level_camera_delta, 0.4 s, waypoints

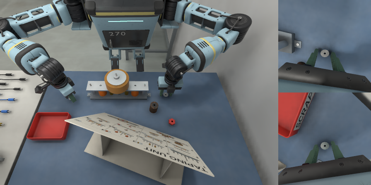R -328 627 366, -1 100 0, -73 -1 69, 42. L 167 628 398, 0 100 0, 100 0 3, 42. Base. Camera 652, 3 84 54, 100 -4 0

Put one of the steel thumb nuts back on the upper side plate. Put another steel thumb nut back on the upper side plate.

R500510501500500500500 L500511500500500500500 B500500500
